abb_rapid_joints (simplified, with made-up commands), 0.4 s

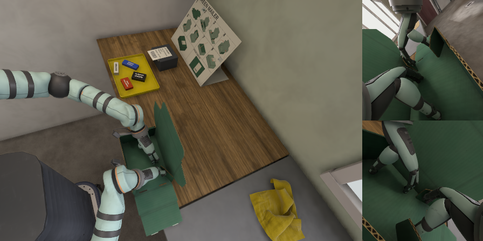R joints 40 24 -41 105 40 -104 88, 511 -79 812, 5 1 -100, 100 -1 5, 76, tips 12 -5 105, 18 84 106, 3 84 106. L joints 55 29 -50 80 85 -66 -5, 532 20 794, 1 -1 -100, -35 94 -2, 75, tips 13 5 105, 18 -84 105, 4 -83 105. Torso joints 229. Base. Camera 446 -250 1557, 32 42 -85, 90 -41 14
T_ROB_R: MoveAbsJ [40.1,24.3,-41.4,105.0,40.3,-103.7,88.0], v10, fine, tool0;
T_ROB_R: g_MoveTo 75.9;
T_ROB_R: Set_thumb [12.0,-4.7,104.8];
T_ROB_R: Set_index [17.7,84.1,105.6];
T_ROB_R: Set_middle [3.1,83.6,105.6];
T_ROB_L: MoveAbsJ [55.5,29.1,-49.6,79.9,85.5,-65.7,-5.4], v10, fine, tool0;
T_ROB_L: g_MoveTo 75.4;
T_ROB_L: Set_thumb [12.7,4.9,104.9];
T_ROB_L: Set_index [17.9,-83.5,105.2];
T_ROB_L: Set_middle [3.6,-82.6,104.7];
Set_torso [228.8];
Set_base [0.0,0.0,0.0];

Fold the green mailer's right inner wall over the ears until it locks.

T_ROB_R: MoveAbsJ [37.0,25.4,-39.8,109.2,40.4,-108.3,91.5], v60, fine, tool0;
T_ROB_R: g_MoveTo 76.3;
T_ROB_R: Set_thumb [12.4,-4.6,103.7];
T_ROB_R: Set_index [17.8,84.2,105.6];
T_ROB_R: Set_middle [3.3,84.2,105.3];
T_ROB_L: MoveAbsJ [55.7,28.4,-50.1,78.3,85.6,-66.1,-5.8], v20, fine, tool0;
T_ROB_L: g_MoveTo 75.6;
T_ROB_L: Set_thumb [13.7,3.9,103.9];
T_ROB_L: Set_index [18.0,-83.6,105.2];
T_ROB_L: Set_middle [3.5,-85.4,106.5];
Set_base [-0.1,0.1,0.0];
